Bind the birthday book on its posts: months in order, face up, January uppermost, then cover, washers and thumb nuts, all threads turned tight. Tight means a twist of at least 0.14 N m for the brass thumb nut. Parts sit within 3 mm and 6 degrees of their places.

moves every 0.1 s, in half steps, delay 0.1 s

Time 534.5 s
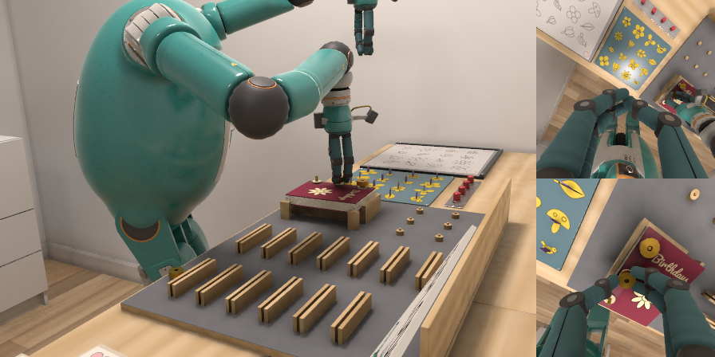C515 R534568518503600501499501400015t500483645i512514646m488515646e495523454 L556506572500600500502500400000t500505644i512496647m488496647e523467636

R498500501500522500500t500508497i500493498m500494498
R498500501500500500500t500503499i500498499m500498499
R498500501500484500500t500499500i500501500m500501500
R499500498498448501500t500498500i500502500m500502500
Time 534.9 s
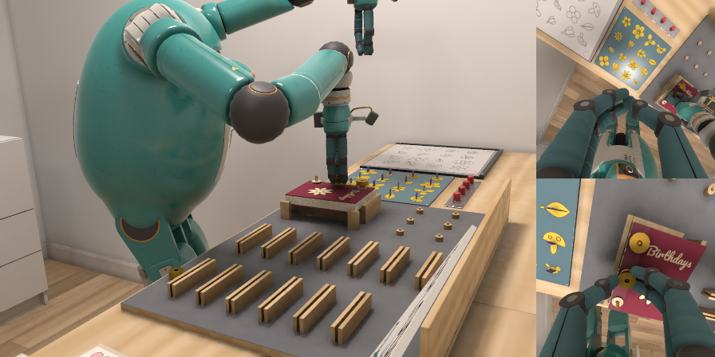C515 R534568518503600500483501402016t500483646i512515646m488516646e495525455 L556505572500600500502500400000t500505644i512496647m488496647e523467636

R499500498499412503500t500497500i500503500m500503500
R499500498500392504500t500497500i500503500m500504500
R500500496500384504500t500497500
R501500497499384503500m500501500
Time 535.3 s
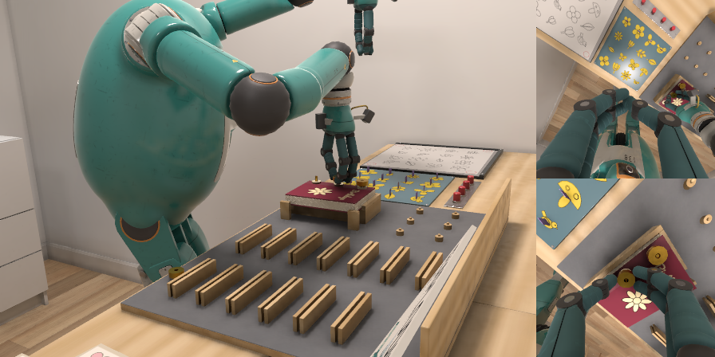C515 R533568517501600501548500412023t500479646i512518646m488519646e495522453 L556505572500600500502500400000t500505644i512496647m488496647e523467636

R501500497499382503500i500502500m500501500
R502500499499382503500
R502500499500382500500i500502500
R502500499502382499500m500501501
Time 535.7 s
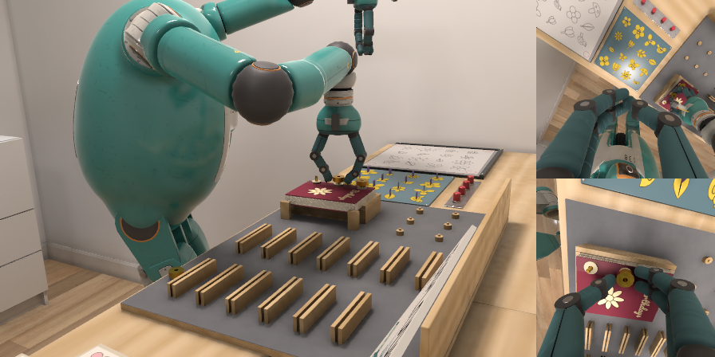C515 R534568517499600500598501482026t500478646i512520646m488520646e497518453 L556505572500600500502500400000t500505644i512496647m488496647e523467636

R502500499501382502500
R502500499501384502500
R502500499501382502500
R500500500500380500500
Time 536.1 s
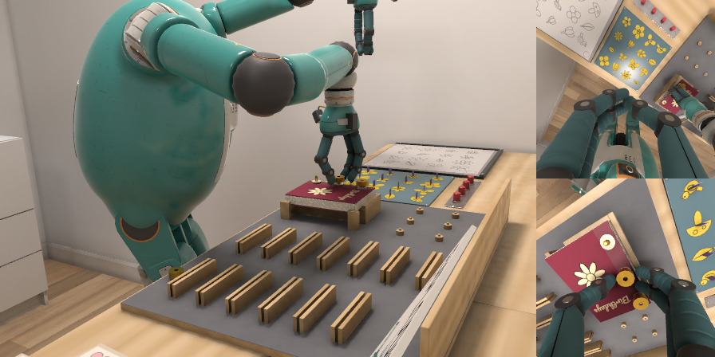C515 R534568517499600500576500565027t500478646i512521646m488521647e497514452 L556505572500600500502500400000t500505644i512496647m488496647e523467636

R500500500500382500500
R501500502501382502500
R503500501501382502500
R503500501500384500500
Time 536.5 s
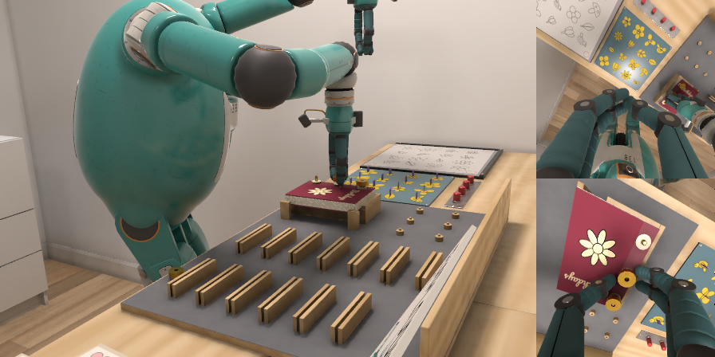C515 R534568517499600500496500600027t500478646i512521646m488521647e498512452 L556505572500600500502500400000t500505644i512496647m488496647e523467636

R501500502500384500500
R499500503501382502500
R498500501501382502500
R500500500501382502500
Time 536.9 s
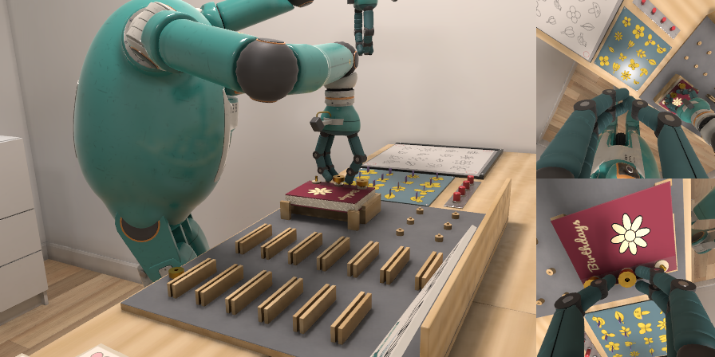C515 R534568517500600500420500559027t500478646i512521646m488521647e499509452 L556505572500600500502500400000t500505644i512496647m488496647e523467636

R498500501501382502500
R498500501502382499500
R498500501502382499500
R498500501501382502500
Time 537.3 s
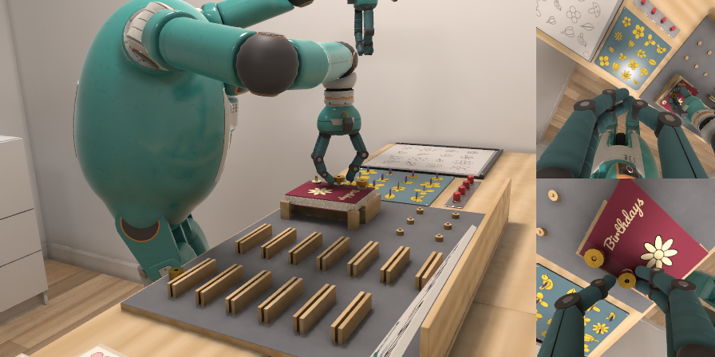C515 R534568517500600500403500475027t500478646i512521646m488521647e499507451 L556505572500600500502500400000t500505644i512496647m488496647e523467636

R498500501501390502500
R500500500500432500500
R500500500500476500500
R500500500500496500500
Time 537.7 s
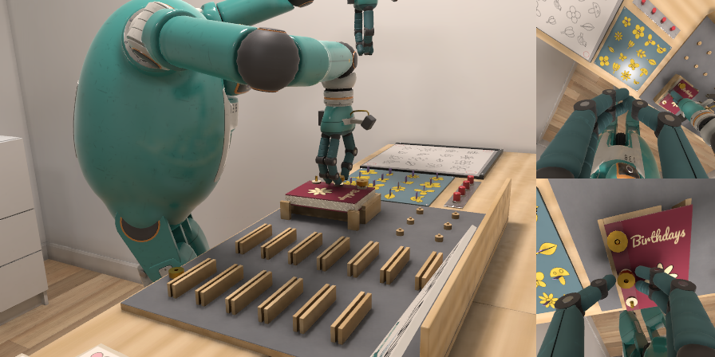C515 R534568517500600500437500422027t500478646i512521646m488521647e499505451 L556505572500600500502500400000t500505644i512496647m488496647e523467636

hold
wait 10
Rt500501500m500499500
R502498499500496500500t500506500i500495500m500494500
R502498499500492500500
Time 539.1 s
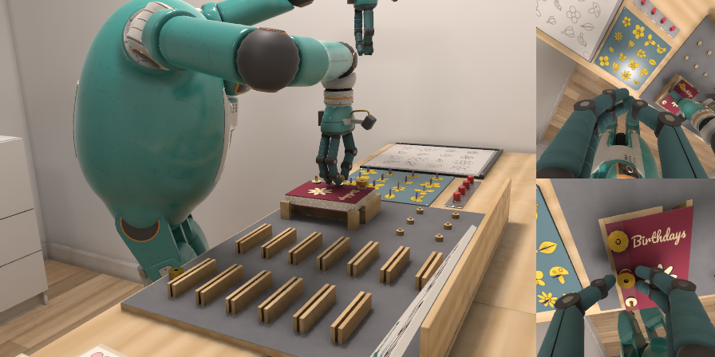C515 R534568517500600500438500422026t500478646i512521646m488521647e499505451 L556505572500600500502500400000t500505644i512496647m488496647e523467636

R499500498500498500500t500506500m500494500
R499500498500506500500t500500499i500495500m500499499
R500500500500510500500t500500499i500495500
R500502500500518500500m500500499
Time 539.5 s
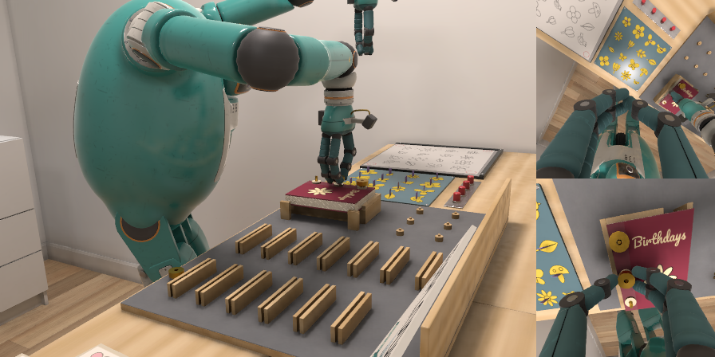C515 R534568517500600500439500421018t500482646i512516646m488517647e499505451 L556505572500600500502500400000t500505644i512496647m488496647e523467636

R500500500500552500500i500500499m500499500e502498499
R500500500500588500500t500506498i500497499m500495499
R502500499499608498500t500511496i500494497m500492497
R503500501499616498500t500510497i500494498m500493498
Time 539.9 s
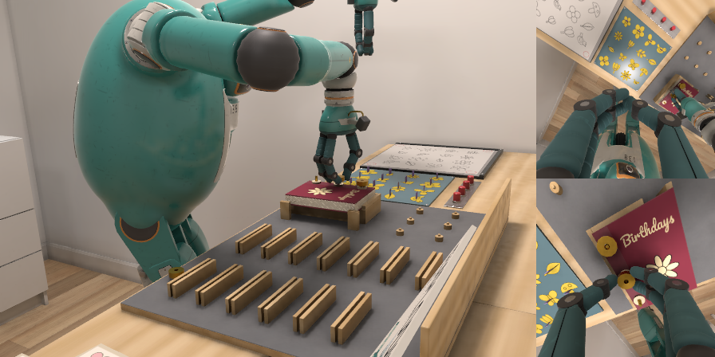C515 R534568517499600500409500459016t500482645i512514646m488516646e499506451 L557506572500600500502500400000t500505644i512496647m488496647e523467636

R503500501500618500500
R502498499500618500500
R500500500499618498500
R502500499499618498500t500507497
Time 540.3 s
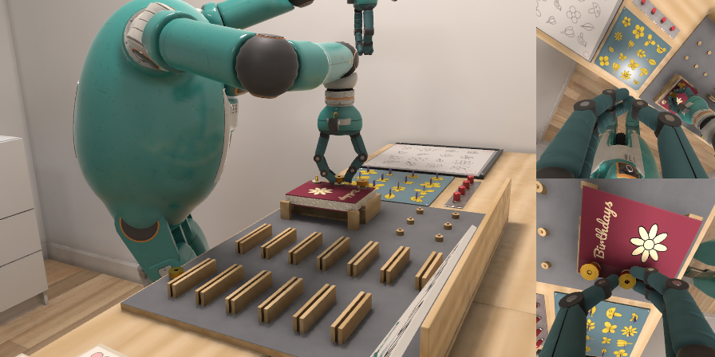C515 R534568517499600501407499536015t500483645i512514646m488516647e499508451 L556505572500600500502500400000t500505644i512496647m488496647e523467636

R502500499500618500500t500508497i500493497m500492497
R502500499500618500500t500509496i500492497m500491497
R502500499499618498500t500510496i500491497m500490497e498504501
R502500499497618499500t500511496i500490497
